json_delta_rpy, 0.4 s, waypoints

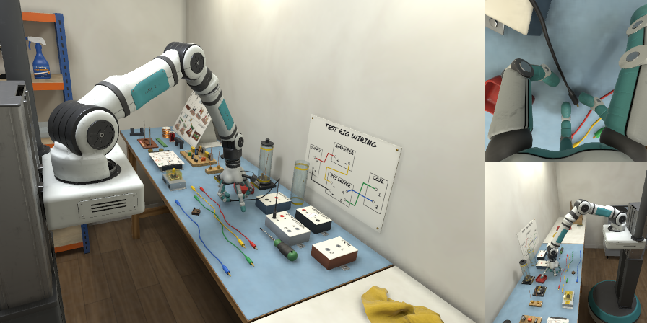R 612 265 15, 8 -4 -100, -88 47 -9, 44, tips 0 -30 132, 113 -36 129, 18 24 133, -18 24 133, -113 -37 129. Base. Camera 2 -814 665, 47 80 -36, 87 -48 7

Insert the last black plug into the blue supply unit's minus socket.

{"arm": {"position": {"x": 0.1, "y": 0.0, "z": -12.0}, "rotation": {"roll": 0.0, "pitch": -0.2, "yaw": 0.8}, "thumb": {"thumb_x": 0.0, "thumb_y": -0.6, "thumb_z": 0.1}, "index": {"index_x": 0.8, "index_y": -0.7, "index_z": -0.6}, "middle": {"middle_x": -0.1, "middle_y": -0.3, "middle_z": 0.0}, "ring": {"ring_x": 0.1, "ring_y": -0.2, "ring_z": -0.1}, "little": {"little_x": -0.1, "little_y": -0.1, "little_z": -0.1}}, "base": {"forward": 0.0, "left": 0.1, "turn_left": 0.0}}
